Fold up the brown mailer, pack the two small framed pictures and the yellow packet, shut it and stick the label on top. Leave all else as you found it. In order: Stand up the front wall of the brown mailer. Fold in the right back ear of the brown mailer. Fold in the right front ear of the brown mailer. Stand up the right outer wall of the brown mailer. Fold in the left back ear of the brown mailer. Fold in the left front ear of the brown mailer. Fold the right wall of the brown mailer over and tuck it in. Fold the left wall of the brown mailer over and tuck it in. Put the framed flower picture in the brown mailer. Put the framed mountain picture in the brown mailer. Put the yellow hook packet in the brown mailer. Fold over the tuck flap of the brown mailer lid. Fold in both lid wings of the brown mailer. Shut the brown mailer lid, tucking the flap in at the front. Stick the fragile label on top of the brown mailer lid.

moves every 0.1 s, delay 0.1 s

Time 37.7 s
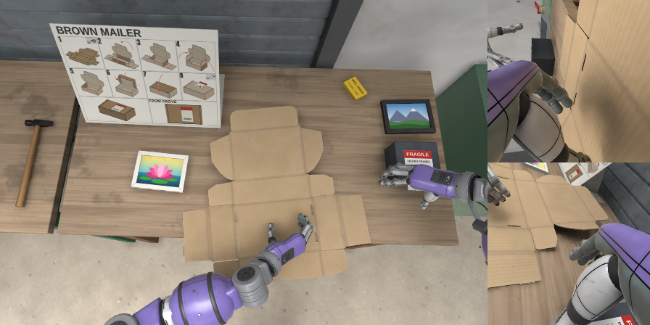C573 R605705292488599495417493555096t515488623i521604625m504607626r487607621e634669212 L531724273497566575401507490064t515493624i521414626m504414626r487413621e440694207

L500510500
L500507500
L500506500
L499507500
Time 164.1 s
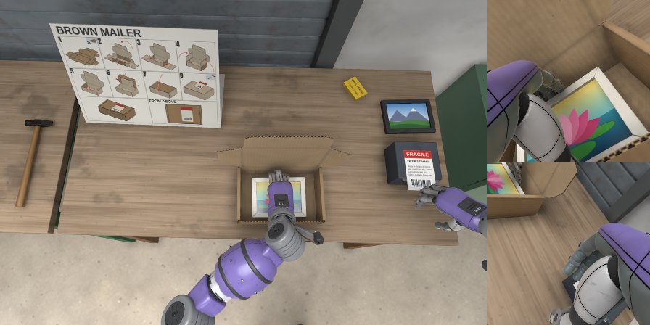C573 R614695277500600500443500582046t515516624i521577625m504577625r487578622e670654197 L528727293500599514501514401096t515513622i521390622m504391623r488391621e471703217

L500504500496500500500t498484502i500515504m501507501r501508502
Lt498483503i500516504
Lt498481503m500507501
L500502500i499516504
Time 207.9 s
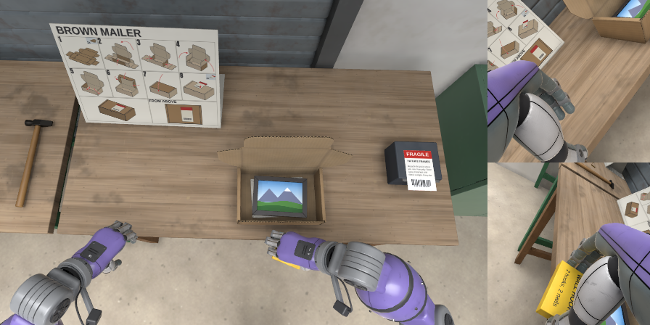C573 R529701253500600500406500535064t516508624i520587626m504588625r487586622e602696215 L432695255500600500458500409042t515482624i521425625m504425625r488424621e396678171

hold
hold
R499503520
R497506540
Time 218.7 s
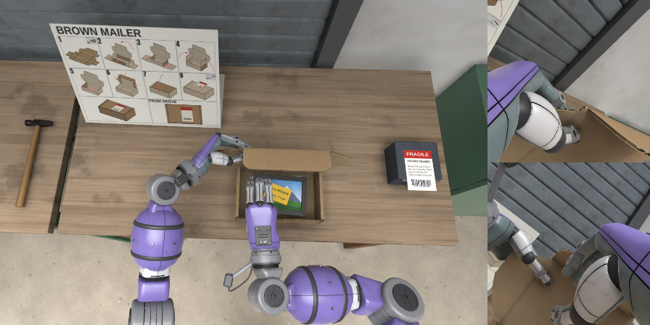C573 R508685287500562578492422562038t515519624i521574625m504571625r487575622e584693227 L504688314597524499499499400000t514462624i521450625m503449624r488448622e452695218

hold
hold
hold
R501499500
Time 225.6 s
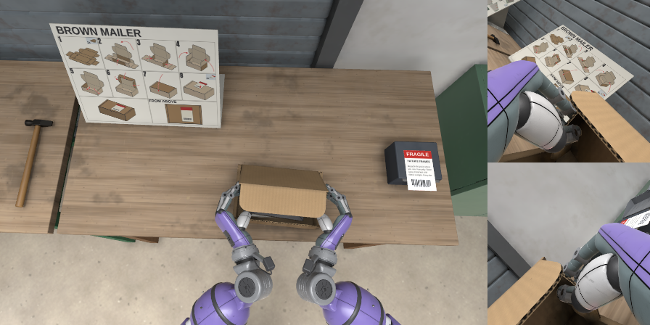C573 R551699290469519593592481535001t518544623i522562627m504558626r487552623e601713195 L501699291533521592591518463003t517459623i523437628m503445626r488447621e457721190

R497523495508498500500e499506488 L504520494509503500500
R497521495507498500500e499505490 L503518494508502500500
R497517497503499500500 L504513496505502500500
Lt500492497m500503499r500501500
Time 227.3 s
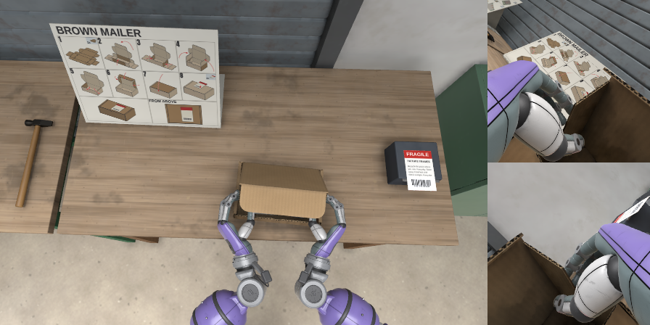C573 R550708287467506594591477534026t516529624i522571625m504570625r487570621e601716189 L502708288536507593590523464029t516473624i522425626m504431626r488433621e454723184

Rr500500501 Li499503499r500497501
R501500499i500498500 L499500498i501504502m500503501r500500501
R502499493 L497499488i501505502m500504501
R503499486i500499500r500499500 L494498478i501505501
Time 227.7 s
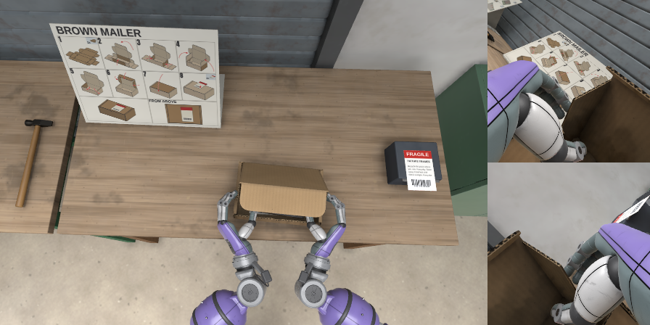C573 R550708287467507594591477534036t515522624i521573625m504572625r488574622e601716189 L502708287536507593590523463039t515479624i520424624m504424625r488426621e454723184

R503499482 L493496474498501501500i500505500e484502483
R503498483 L490494479494503502500i500502500
R504498485499499499500 L487493488488507504500i500499500
R506497487498498499500 L485491495482510506500i500499500
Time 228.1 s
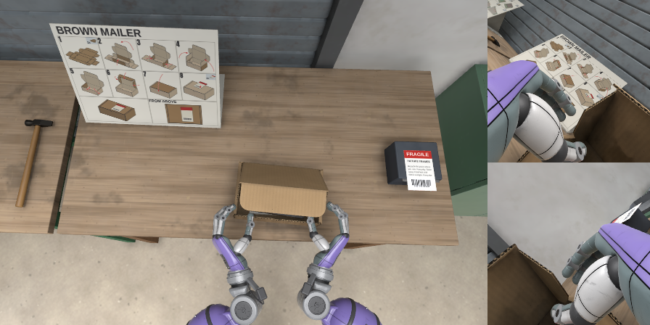C573 R551707280467507594591477534036t515522624i521572625m504572625r488573622e604716185 L499706278538511592589523461035t515479624i521429625m504427625r488427622e448724177

R507496491494496498500 L484488498479512507500e465481514
R508495495489494497500e523482500 L485489499479513507500e463475520
R509494498487493496500e525478503 L485490500479513507500e466471522
R509493499487493496500e524476503 L485490500478512508500
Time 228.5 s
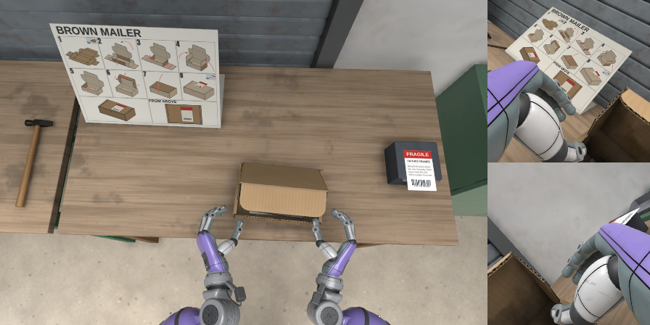C573 R554706275462517591588478541036t515522624i521572625m504572625r488573622e612711183 L492703275550541577578516440036t515479624i521428625m504428625r488427622e433717182

R509493498487493496500e524474504 L486491502478512508500
R510493499487493496500 L486493504480513508500
R510493499487492496500 L487496505489516510500
R509493499487492496500 L488498506499519512500
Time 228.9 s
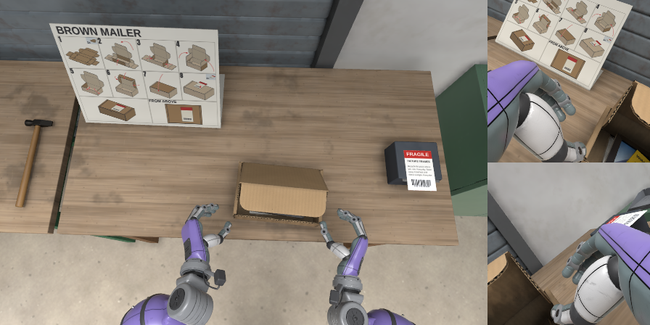C573 R558704274454537581582482554036t515521624i521572625m504572625r488573622e623700184 L486700275555567550564503424036t515479624i521428625m504428625r488427622e422703191

R509493499487493496500 L489499508504521514500
R509493499486493496500 L489501510506522514500
R509492500486492496500 L490503511506522514500
R508492499487492496500 L490503512506521513500
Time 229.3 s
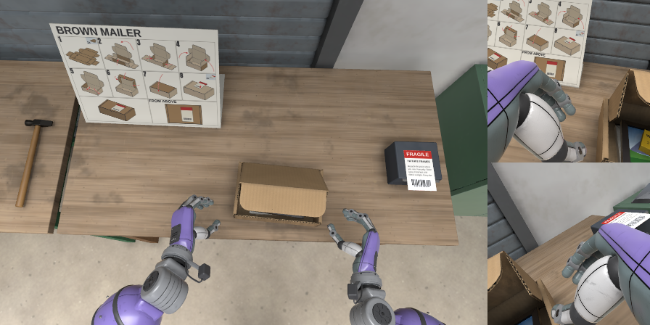C573 R562702273449554567574489566036t515521624i521572625m504572625r488573622e631686186 L481700278553577535536516408036t515479624i521428625m504428625r488427622e412694190

R507492499487492496500 L490503512506521513500
R506491500488492496500 L490504511505520513500
R506487500490491494500 L489503512505521514500
R505485499492489492500 L490503512506521514500
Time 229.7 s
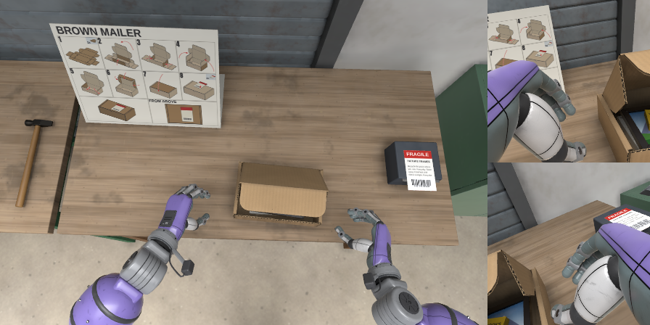C573 R565698273446569548565498576036t515521624i521572625m504572625r488573622e635674187 L477702283546585525502528404036t515479624i521428625m504428625r488427622e407686191

R504483499493488492500 L490503511506520513500
R503482500494488492500 L490503511506521513500
R501481500494488492500 L491502511506522514500
R500481500494488492500 L491503511506522514500
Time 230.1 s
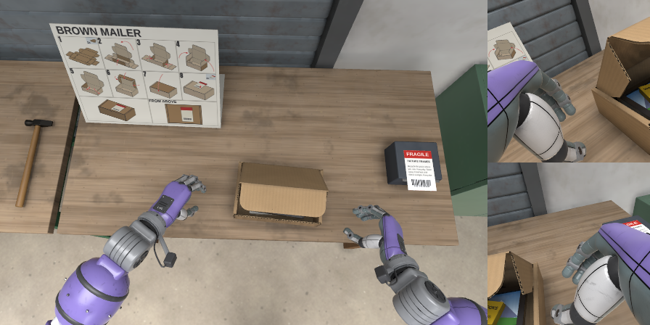C573 R567692272448579531552500586036t515521624i521572625m504572625r488573622e637668188 L472703288535592520466532412036t515479624i521428625m504428625r488427622e407679195

R500481500494488492500 L491504511505521514500
R501482500494489492500 L492503510505519513500
R500489500496493495500 L495501506504512508500
L498500501502504503500
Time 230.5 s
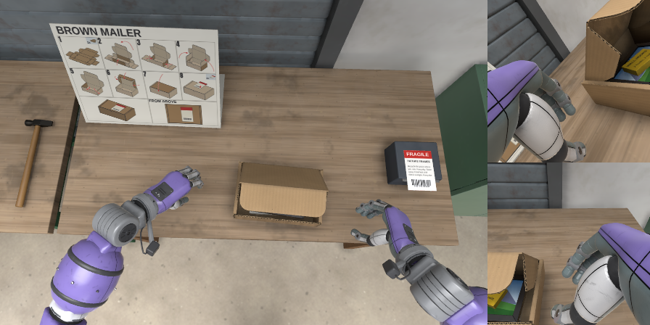C573 R567683271454588515536503593036t515521624i521572625m504572625r488573622e635667194 L467704292522596519434528430036t515479624i521428625m504428625r488427622e411677201

R500500499
hold
hold
hold
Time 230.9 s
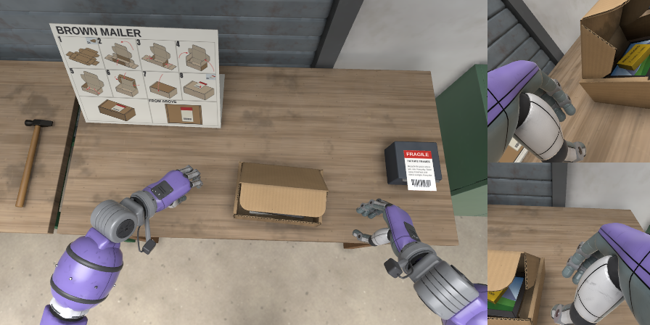C573 R567683271455588513534503594036t515521624i521572625m504572625r488573622e634667195 L467704293520596520431528433036t515479624i521428625m504428625r488427622e411677202

R486489513499496492500t500495500i500504500m500505500r500504500e483505532 L512507520500502500500t500506500i500494500m500494500r500494500
R472479524498491485500e462506561 L525513539500504500500t500512500i500488500m500489500r500489500
R464476530497489482500 L530517548499504500500t500516500i500484500m500484500r500485500
R461479527496489482500 L530516546500503500500t500517500i500483500m500483500r500483500
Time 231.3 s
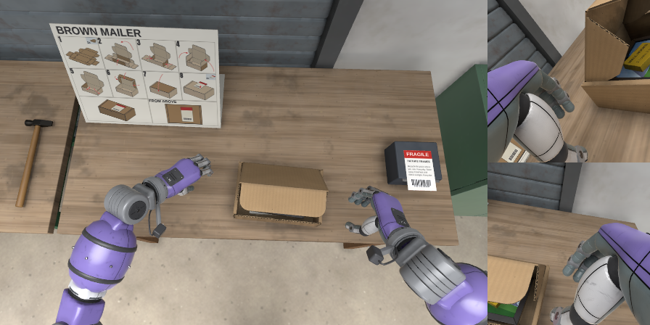C573 R560677277467594508526501596043t515518624i521576625m504577625r488576622e627668207 L473708303521596518429528436051t515486624i521420625m504420626r488419622e419678209

R456487520495488485500 L530515533501502501500
R451496515493487489500 L528515522501501501500
R449502514491487491500 L525517515
R449506513491487492500 L525517509501500500500
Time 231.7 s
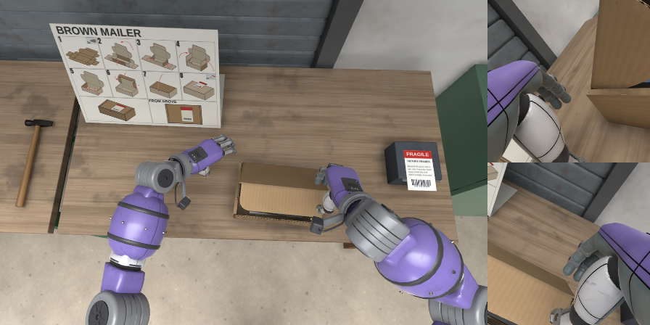C573 R541673285487599494508508599045t515517624i521576625m504577625r488577622e604663229 L486715316521596517426527438079t515500624i521406625m504406626r488405622e440677223

R458511510494490493500 L523515501
R469516507496493495500 L523511495e504505499
R483520504498496498500 L520507491e497505497
R494522502 L516505489e493507495
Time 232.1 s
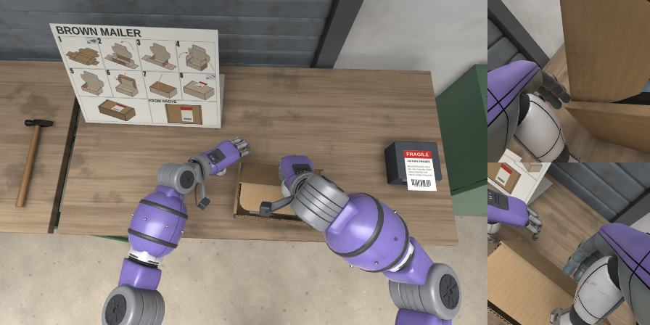C573 R524679289499598483495517598045t515517624i521576625m504577625r488577622e585660238 L496721316521596518426528438080t515501624i521406625m504405625r488405622e447679225

R500519500 L510503488
R501515499501500500500 L506501489
R500512495507500500500 L502500494
R499512491513500499500e516511493
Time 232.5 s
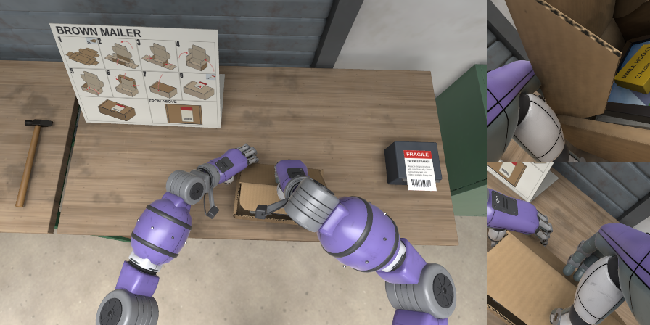C573 R524686289499599484495515599045t515517624i521576625m504577625r488577622e585664237 L500722312521596518426528438080t515501624i521406625m504405625r488405622e443681222

R500513491518500498500e517512492 L500500499
R500512493520500498500e516513491
R499514493519500499500
R499515494516500499500t500501501
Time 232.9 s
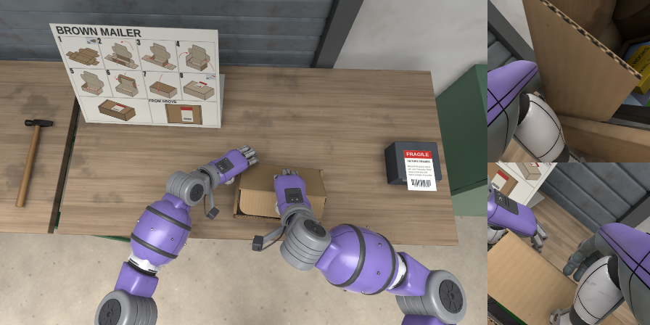C573 R524691286501599512495488599045t515516624i521576625m504577625r488577622e592670234 L500722311521596518426528438080t515501624i521405625m504405625r488405622e442682222

R500516495514500499500
R500516495513500499500
R500517496512500499500
R500517498510500499500t500501500
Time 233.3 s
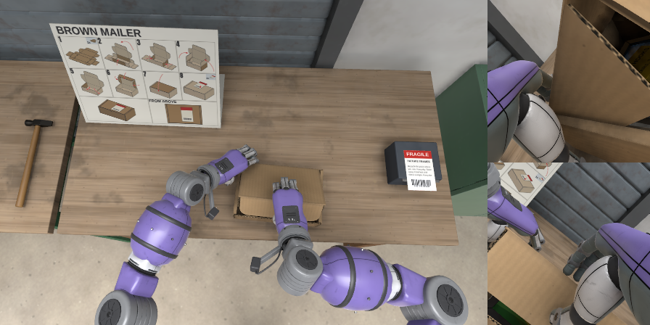C573 R524697284502595533494468594045t515516625i521576625m504577625r488577622e596676230 L500722311521596518426528438080t515501624i521405625m504405625r488405622e442682222

R500517500509500499500
R501516500508501499500
R501516500505501499500e502507496
R500514500t500502499
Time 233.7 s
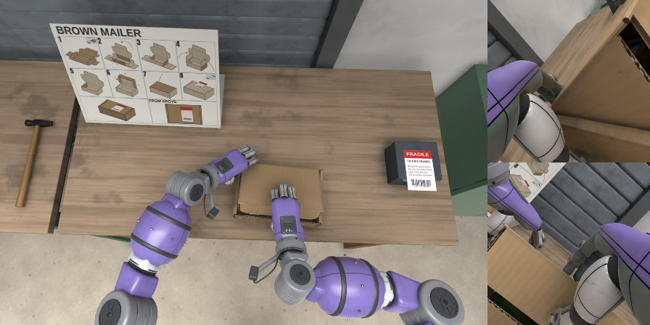C573 R523704284504590544494456590046t515516625i521577625m504577625r488577622e597681227 L500722311521596518426528438080t515501624i521405625m504405625r488405622e442682222

R500510495
R499506490500500500500t501503499
R498505487i500499500r500499500
R498507487t500505500i500495500m501497500r500495500
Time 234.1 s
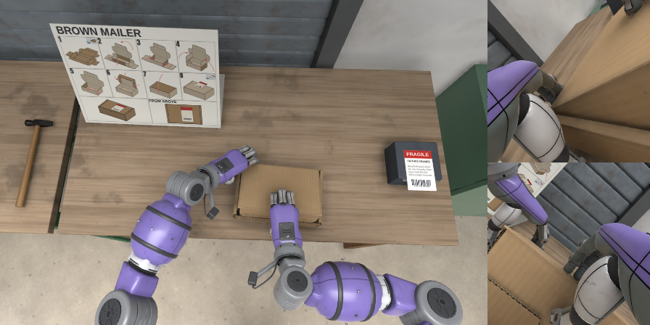C573 R523706281504589546494455589047t515517624i521580625m504579625r488577622e598683226 L500722312521596518426528438080t515501624i521405625m504405625r488405622e442682222

R498512490t500506500i500494500
R499516494
R499515497t500505499i500494499m500496499r500498500
R500514497e500503498
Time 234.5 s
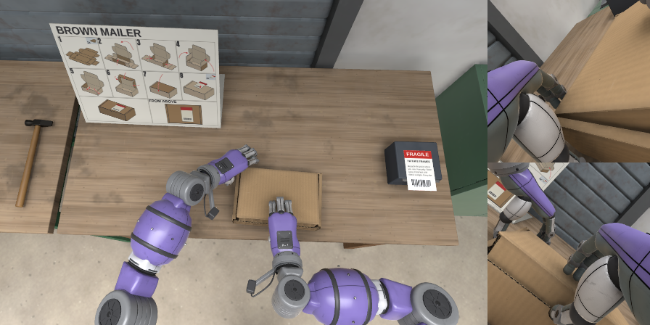C573 R522711277504589546494455589041t515521624i521577626m504578626r488572622e597686225 L500722311521596518426528438080t515501624i521405625m504405625r488405622e442682222

R500513498t500502500i500496500r500499500
R500512500t500499501i500498500m500498500
R501513501t500496501i500499500
R501514501t501495501
